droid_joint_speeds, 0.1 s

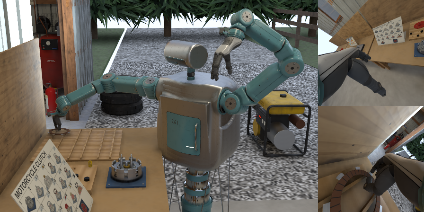R joints 71 91 -85 69 55 -73 102, 298 -790 23, -3 -7 -100, -36 -93 8, 7, tips 18 31 106, 18 62 108, 6 44 71. L joints 22 130 42 101 -52 93 -145, 325 305 496, 0 0 -100, -100 0 0, 96, tips 15 12 123, 21 -106 124, 4 -106 125. Torso joints 275. Base. Camera 1563 1000 776, -75 -60 -28, -63 78 0

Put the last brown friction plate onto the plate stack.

[0.03, 0.31, 0.12, 0.83, -0.15, -0.16, 0.04, 1.00, 0.000, 0.000, 0.000, 0.000, 0.000, 0.000, 0.000, 0.000, 0.000, -0.01, 0.01, 0.00, 0.00, 0.00, -0.01, 0.00, 0.00, 0.000, 0.000, 0.000, 0.000, 0.000, 0.000, 0.000, 0.000, 0.000, 0.000, 0.000, 0.000, 0.00]
